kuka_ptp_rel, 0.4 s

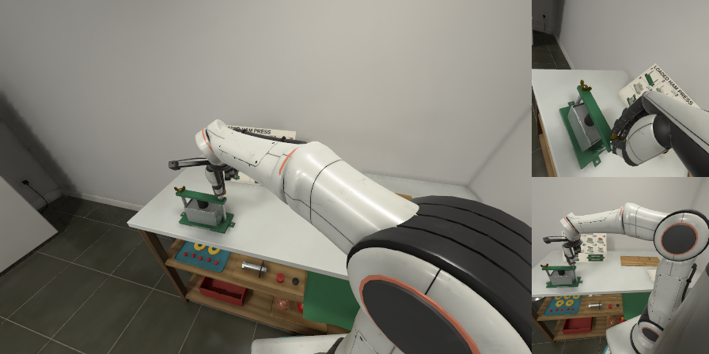R joints -33 -1 103 -30 51 15, 557 298 178, -1 0 -100, 97 23 0, 5, tips 21 51 176, 33 76 178, 9 79 178, -14 61 80, -31 59 72. Torso joints 403. Base. Camera 28 153 625, 81 -4 -59, -5 -100 0

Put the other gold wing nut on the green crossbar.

PTP_REL {A1 0.07, A2 0.13, A3 1.20, A4 0.09, A5 -1.54, A6 0.91}
GRIP(0.0)
SET_middle({middle_x -0.5, middle_y -1.2, middle_z -1.5})
